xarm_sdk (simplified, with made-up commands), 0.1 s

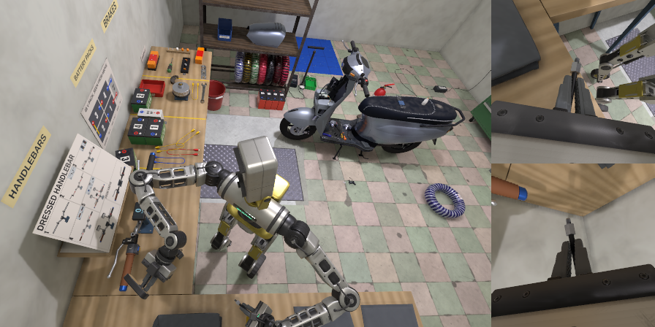R 541 -125 323, 82 0 -57, 0 100 0, 8. L 357 217 109, 0 -71 -71, -100 0 0, 8. Base. Camera 489 137 1353, -50 -24 -83, -59 80 12
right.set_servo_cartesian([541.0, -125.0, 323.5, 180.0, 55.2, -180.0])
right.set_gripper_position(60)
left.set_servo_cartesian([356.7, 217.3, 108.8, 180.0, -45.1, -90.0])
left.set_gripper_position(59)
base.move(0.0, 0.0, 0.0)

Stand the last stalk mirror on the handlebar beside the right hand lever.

right.set_servo_cartesian([541.0, -124.9, 323.5, 180.0, 55.2, -180.5])
right.set_gripper_position(1)
left.set_servo_cartesian([356.4, 217.5, 109.3, 180.0, -44.9, -90.0])
left.set_gripper_position(0)
base.move(0.0, 0.0, -7.3)
